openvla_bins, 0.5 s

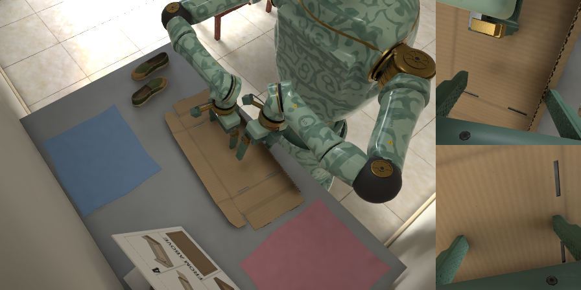R 15 -44 1097, -2 52 85, -51 -74 44, 110. L 107 13 1004, -23 62 75, 82 -29 50, 100. Base. Camera 926, 2 -52 -85

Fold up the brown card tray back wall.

128 128 128 128 128 128 255 135 123 128 128 128 128 231 128 128 128
